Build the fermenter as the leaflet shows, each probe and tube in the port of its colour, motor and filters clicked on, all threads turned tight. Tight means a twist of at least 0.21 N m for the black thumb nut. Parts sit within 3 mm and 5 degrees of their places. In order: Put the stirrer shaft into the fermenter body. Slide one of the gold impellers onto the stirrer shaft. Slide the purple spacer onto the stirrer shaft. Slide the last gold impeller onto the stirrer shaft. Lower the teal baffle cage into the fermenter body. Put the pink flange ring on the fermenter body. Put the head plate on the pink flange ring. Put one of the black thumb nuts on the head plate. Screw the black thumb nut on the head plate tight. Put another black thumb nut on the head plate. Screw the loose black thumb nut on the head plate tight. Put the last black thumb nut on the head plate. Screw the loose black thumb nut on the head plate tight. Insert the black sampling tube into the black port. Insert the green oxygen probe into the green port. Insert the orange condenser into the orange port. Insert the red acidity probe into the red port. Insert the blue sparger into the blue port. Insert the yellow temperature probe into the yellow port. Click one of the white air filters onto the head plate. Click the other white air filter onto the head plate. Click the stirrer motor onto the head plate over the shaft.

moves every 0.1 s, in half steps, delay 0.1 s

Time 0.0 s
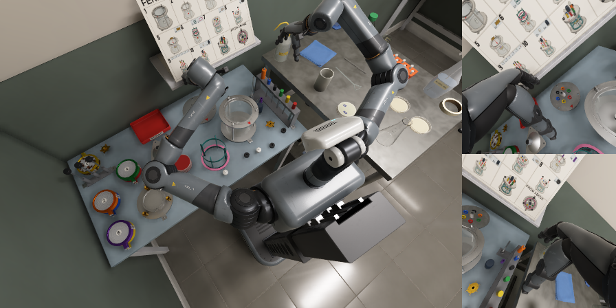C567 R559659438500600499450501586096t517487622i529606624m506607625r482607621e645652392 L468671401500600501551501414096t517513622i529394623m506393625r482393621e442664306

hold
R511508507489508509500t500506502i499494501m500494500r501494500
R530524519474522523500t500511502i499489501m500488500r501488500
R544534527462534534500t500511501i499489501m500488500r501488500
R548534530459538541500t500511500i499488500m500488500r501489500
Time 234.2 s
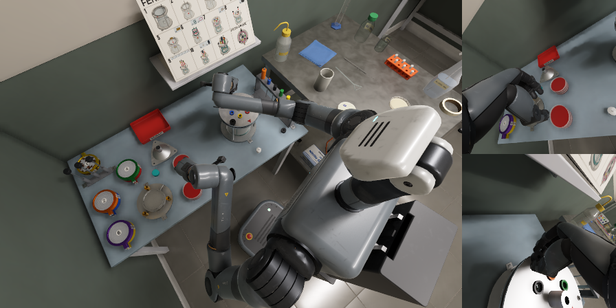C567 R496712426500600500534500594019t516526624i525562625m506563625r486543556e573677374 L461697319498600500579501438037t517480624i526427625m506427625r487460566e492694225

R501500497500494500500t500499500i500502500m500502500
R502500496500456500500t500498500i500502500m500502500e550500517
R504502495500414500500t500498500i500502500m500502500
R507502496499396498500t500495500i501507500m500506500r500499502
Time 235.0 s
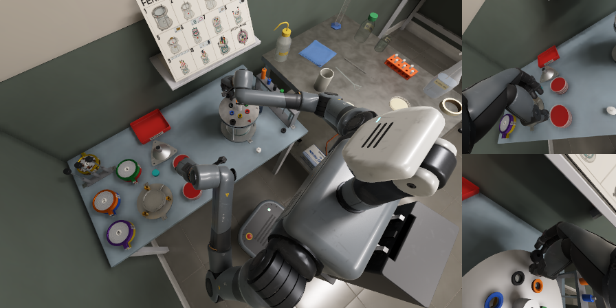C567 R497712425501600501444500583037t516520624i526574625m506573625r487541561e597673381 L462696319498600500579502438037t517480624i526427625m506427625r487460566e492694225

R497500525499478503500r500500503
R475502508t500501500
R457502486
R444502489r500500501
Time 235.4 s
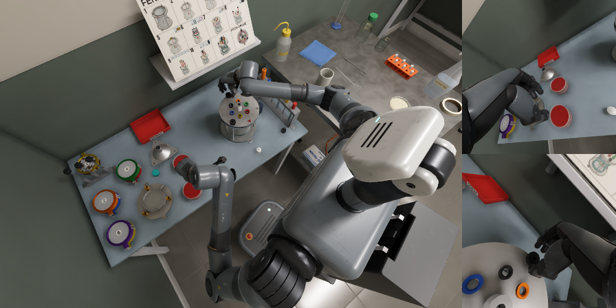C567 R495712428500600500423500564041t515516624i526573625m506573625r487540566e599669384 L462697319498600500579502438037t517480624i526427625m506427625r487460566e492694225

R444502512500500500500t503510499
R469502549t502513499 L496502500
R500504570t500510499
R514502550t500502500 L502500503
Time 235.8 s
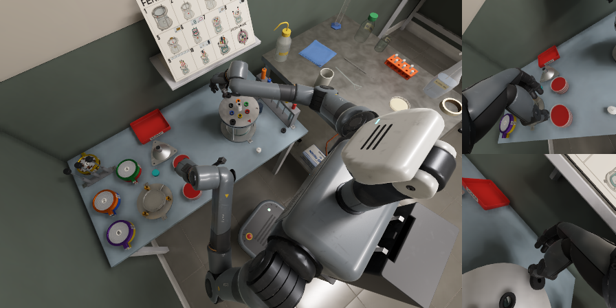C567 R485712428500600500423500564039t517518624i526573625m506573625r487540567e589668384 L461697318498600500579502438037t517480624i526427625m506427625r487460566e492694225

Rt499498500 L505498501
hold
hold
hold
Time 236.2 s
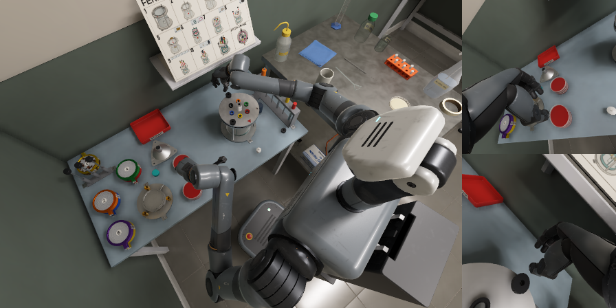C567 R487712437500600500423500564035t517522623i526573625m506573625r487540567e588667385 L462697319498600500579502438037t517480624i526427625m506427625r487460566e492694225

hold
hold
hold
R540500493
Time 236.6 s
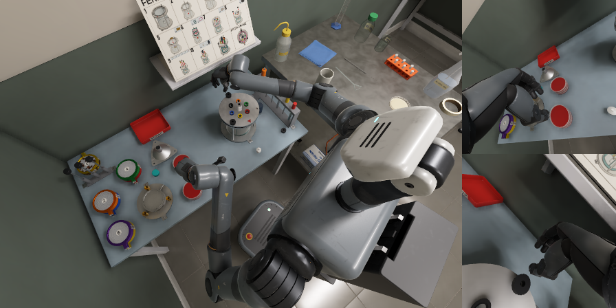C567 R487713437500600500423500564036t517521623i526573625m506573625r487540567e588667385 L461697319498600500579502438037t517480624i526427625m506427625r487460566e492694225

R569500482
R553498468
R517498455
R478500455
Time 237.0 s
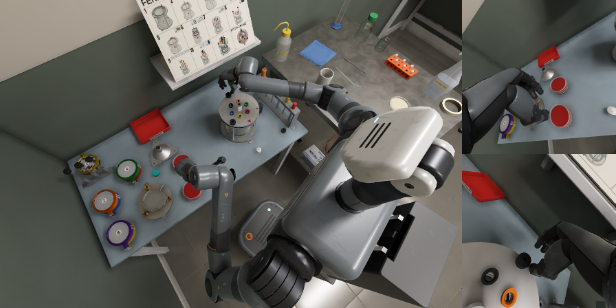C567 R496712433500600501423500564036t517521623i526573625m506573625r487540567e599668384 L462697319498600500579502438037t517480624i526427625m506427625r487460566e492694225

R449502465
R437500489 L495502499
R443500513t504509500
R471500550t502512499e462482511
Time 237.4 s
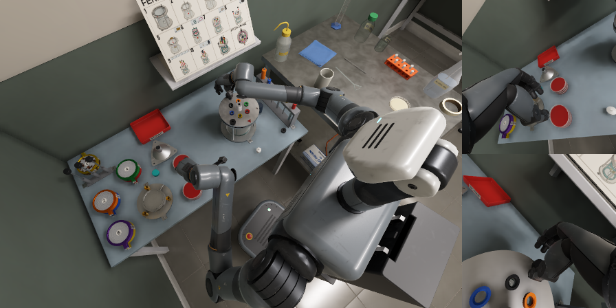C567 R489713426500600500423500564046t516511624i526573625m506573625r487540567e594670383 L462696318498600500579502438037t517480624i526427625m506427625r487460566e492694225

R506502569t501509499 L499500503
R552498544t500502500 L504498502
R575496502t499499500
R553496468
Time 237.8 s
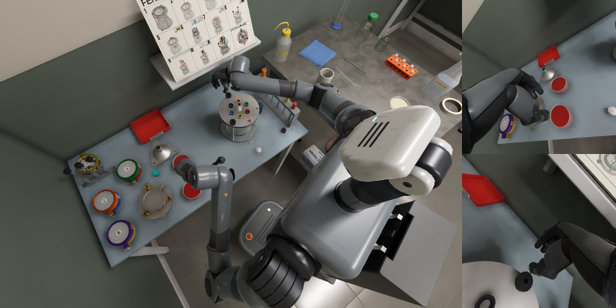C567 R487713435500600500423500564034t518523623i526573625m506573625r487540567e592667385 L461697319498600500579501438037t517480624i526427625m506427625r487460566e492694225

R513498452t499498500
R473502455
R450504467
R439500488
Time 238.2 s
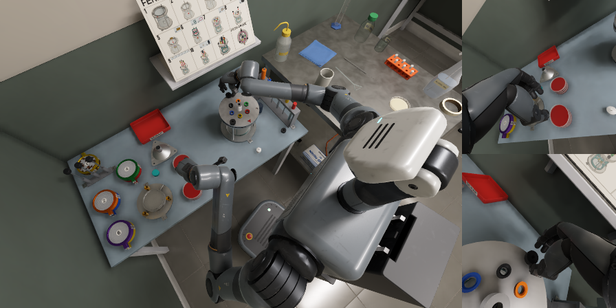C567 R495712428500600501423500564039t514518623i526573625m506573625r487540567e599669383 L462696318498600500579502438037t517480624i526427625m506427625r487460566e492694225

R444500515t504509500
R469500549t502513500 L496502500
R506502569t501511499
R550500545t500505500 L502500503
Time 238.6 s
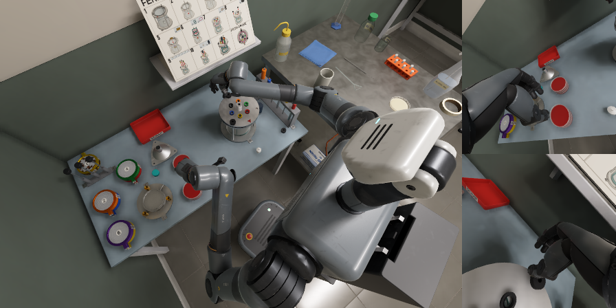C567 R485712428500600500423500564040t518517624i526573625m506573625r487540567e589669384 L461696318498600500579502438037t517480624i526427625m506427625r487460566e492694225

R576498503t499499500
R556496469t499497500e564500499
R512496451
R472500454
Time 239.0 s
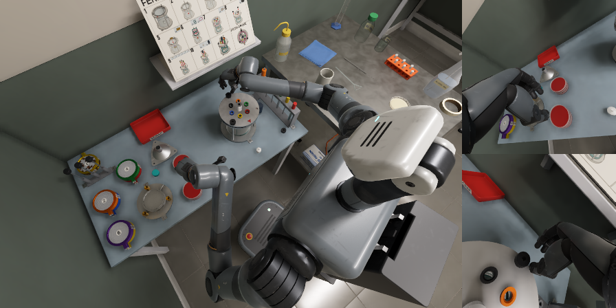C567 R497712433500600500423500564034t517522624i526573625m506573625r487540567e599668384 L462697319498600500579502438037t517480624i526427625m506427625r487460566e492694225

R449504470t500499500
R439502488
R443500513t504509500
R470500551t502513499 L497500499
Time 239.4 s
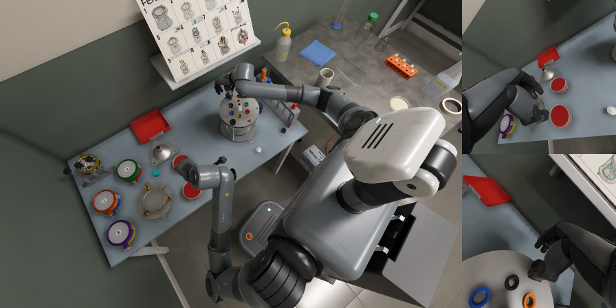C567 R489713426500600500423500564046t516511624i526573625m506573625r487540567e594670383 L462696319498600500579502438037t517480624i526427625m506427625r487460566e492694226

R506500569t500510499
R551500542t499502500 L502500503
R576498503t499499500
R555498467t499497500
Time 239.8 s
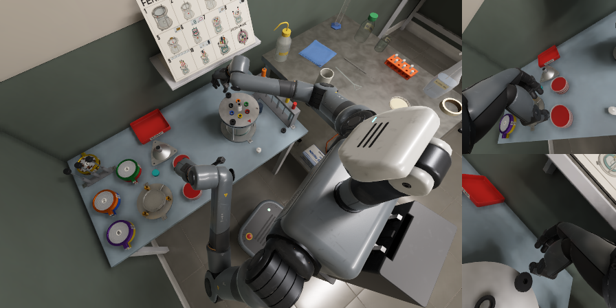C567 R489713436500600500423500564033t518523623i526573625m506573625r487540567e592667385 L461697319498600500579501438037t517480624i526427625m506427625r487460566e492694225

R514498450t500498500
R473500455
R448502468
R440502489 L497502499
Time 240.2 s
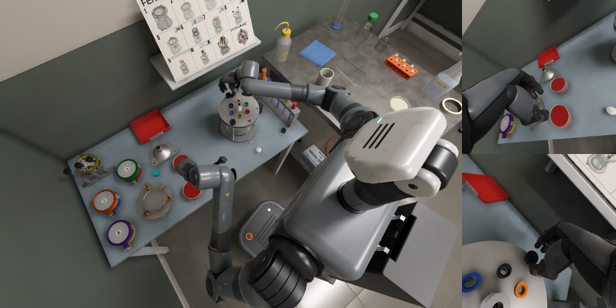C567 R495712428500600501423500564039t515518623i526573625m506573625r487540567e599669383 L462696319498600500579502438037t517480624i526427625m506427625r487460566e492694226

R445500514t504509500
R470500548t501512499
R500502570t500510499
R512500551t499503500 L502500503
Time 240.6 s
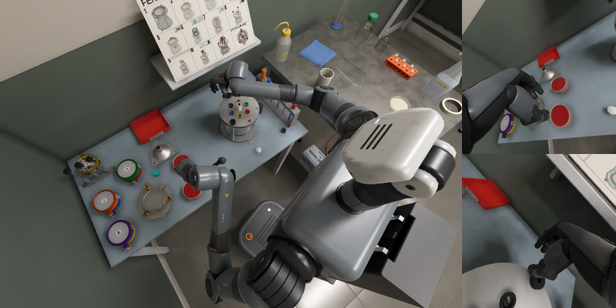C567 R485712430500600500423500564037t518520624i526573625m506573625r487540567e589669384 L461697318498600500579502438037t517480624i526427625m506427625r487460566e492694225

Rt499499500
hold
Rt500498500
hold
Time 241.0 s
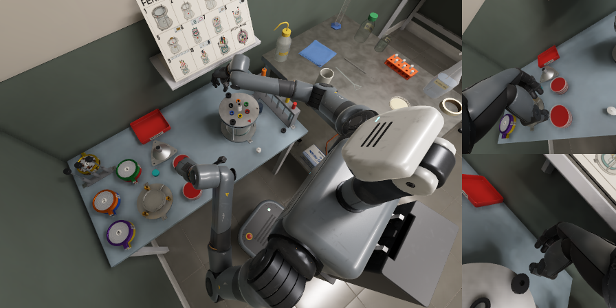C567 R487712437500600500423500564035t517522623i526573625m506573625r487540567e588667385 L462697319498600500579502438037t517480624i526427625m506427625r487460566e492694225

hold
hold
hold
R538500494e543496505
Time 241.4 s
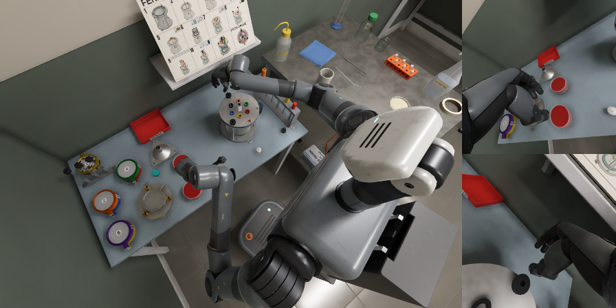C567 R487713437500600500423500564036t517521623i526573625m506573625r487540567e588667385 L461697319498600500579502438037t517480624i526427625m506427625r487460566e492694225

R570500484
R555500467
R517498455
R476500456
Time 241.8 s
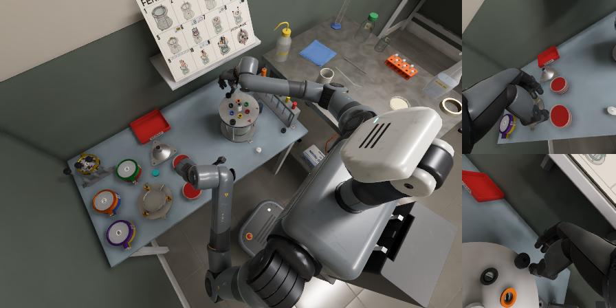C567 R497713433500600501423500564036t517521623i526573625m506573625r487540567e600668385 L461697319498600500579502438037t517480624i526427625m506427625r487460566e492694226

R447502466
R438500486 L495502499
R443500513t504509500
R470500551t502513500
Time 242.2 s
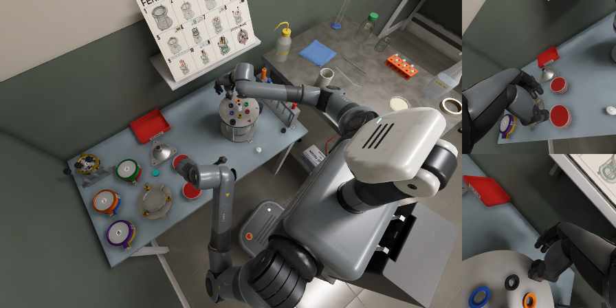C567 R489713426500600500423500564046t516511624i526573625m506573625r487540567e594670384 L462696318498600500579502438037t517480624i526427625m506427625r487460566e492694226

R506502569t500510499 L499500503
R552500541t500502500 L504498502
R578496502t499499500
R555498467t499497500
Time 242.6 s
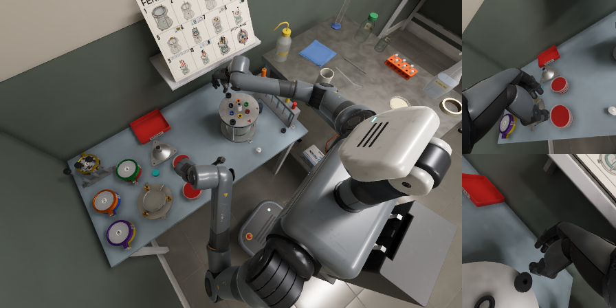C567 R489713436500600500423500564033t518524623i526573625m506573625r487540567e592667385 L461697319498600500579501438037t517480624i526427625m506427625r487460566e492694225

R512498451
R472502456
R449504470
R439502488
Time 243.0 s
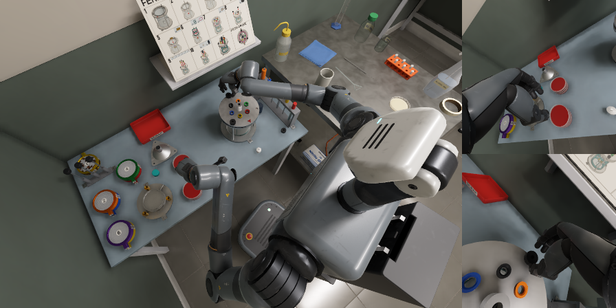C567 R495713428500600501423500564039t515518623i526573625m506573625r487540567e599669383 L462696318498600500579502438037t517480624i526427625m506427625r487460566e492694226

R443502513t505510500
R469500549t503514500 L496502500
R506502569t501512499e488478514
R550500545t499505499 L502500503
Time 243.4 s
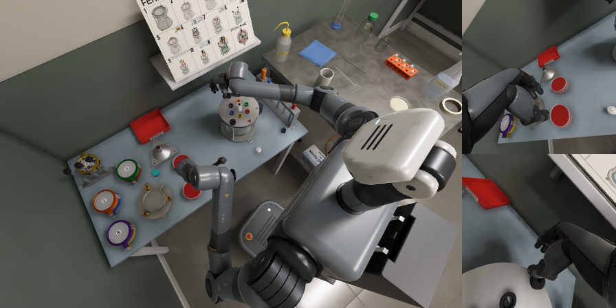C567 R485713430500600500423500564037t518519624i526573625m506573625r487540567e589669384 L461697318498600500579502438037t517480624i526427625m506427625r487460566e492694225

R576496503t499499500
R555498467
R513498452
R473500455t499498500
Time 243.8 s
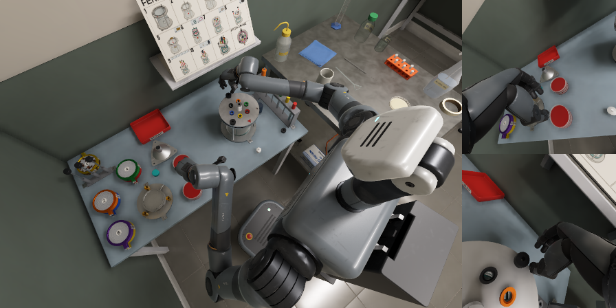C567 R497713433500600500423500564034t518522623i526573625m506573625r487540567e599668385 L462696319498600500579502438037t517480624i526427625m506427625r487460566e492694226

R448502468
R439502488t502502500
R442502512t505510500
R469500549t503515499 L497502499
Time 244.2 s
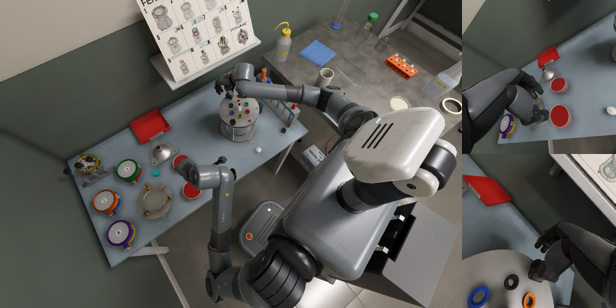C567 R490713426500600500423500564048t515509624i526573625m506573625r487540567e594670384 L462696319498600500579502438037t517480624i526427625m506427625r487460566e492694226

R504500570t501513499
R550502545t499504499
R576498503t499499500 L507496503
R556498469t499497500 L506496499
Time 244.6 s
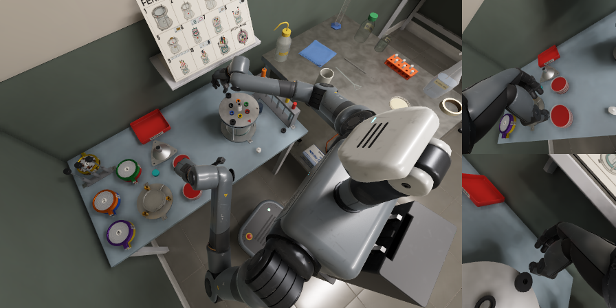C567 R489713436500600500423500564033t518524623i526573625m506573625r487540567e592667385 L461697318498600500579501438037t517480624i526427625m506427625r487460566e492694225

R513496452e529504494
R472500454e491506496
R448504468e464506498
R439502488
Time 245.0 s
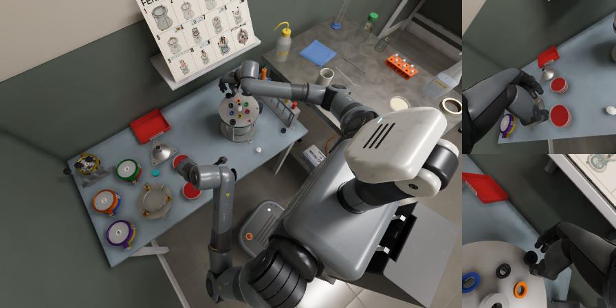C567 R495713428500600501423499564038t515518623i526573625m506573625r487540567e599669384 L462696318498600500579502438037t517480624i526427625m506427625r487460566e492694225

R443502513t504510500
R469500549t502514500 L496502500
R504502570t500511500
R549502543t500503500 L502500503
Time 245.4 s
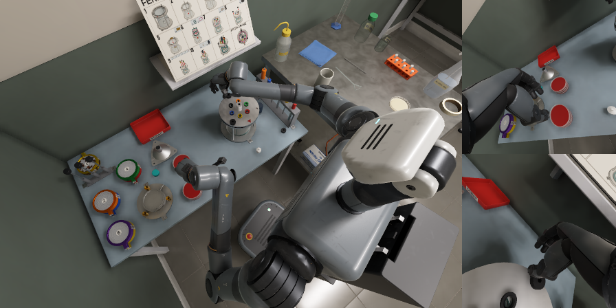C567 R485713430500600500423500564037t518520624i526573625m506573625r487540567e589668384 L461697318498600500579502438037t517480624i526427625m506427625r487460566e492694225

R576498503t499499500
R556496469t499497500 L506496499
R515496451
R472502454
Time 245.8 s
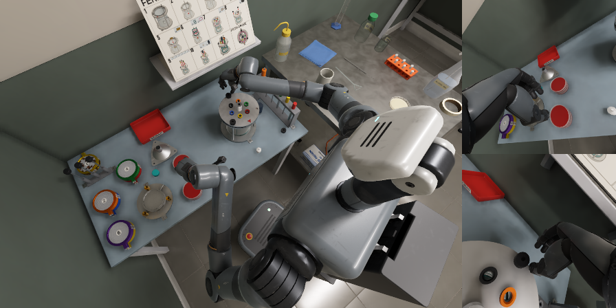C567 R497713433500600500423500564035t517522624i526573625m506573625r487540567e599668385 L462696319498600500579502438037t517480624i526427625m506427625r487460566e492694225

R448504468
R439502488 L496502500
R441500507t504510500
R462500514t502514499
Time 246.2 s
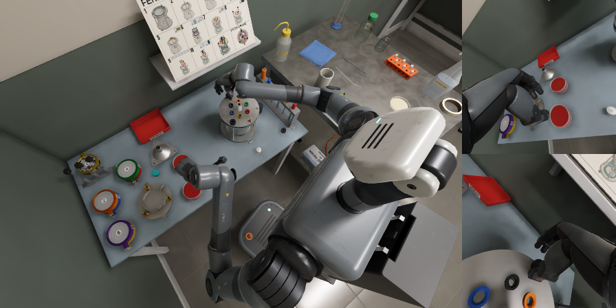C567 R490713426500600500423500564047t516510624i526573625m506573625r487540567e594670383 L462696319498600500579502438037t517480624i526427625m506427625r487460566e492694226

Rt501510499
R501500502t500502500
R505498501t499498500 L504498500
R504498507
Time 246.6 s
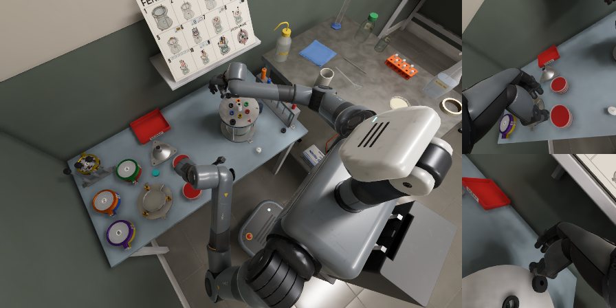C567 R484713428500600500423500564033t518523623i526573625m506573625r487540567e589669384 L461697319498600500579501438037t517480624i526427625m506427625r487460566e492694225

R507500535
R517500560
R549502539
R570500500e572494504
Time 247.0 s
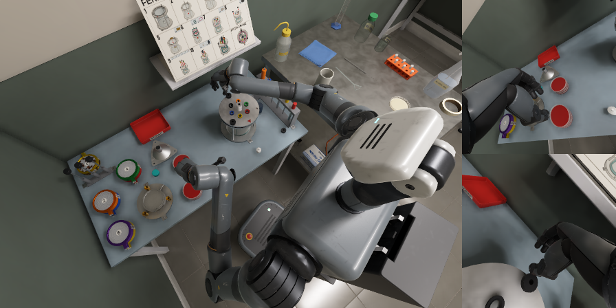C567 R487713435500600500423500564036t517521623i526573625m506573625r487540567e589668385 L461697318498600500579502438037t517480624i526427625m506427625r487460566e492694225

R553498468
R515496451
R475500454
R447502466 L495502499
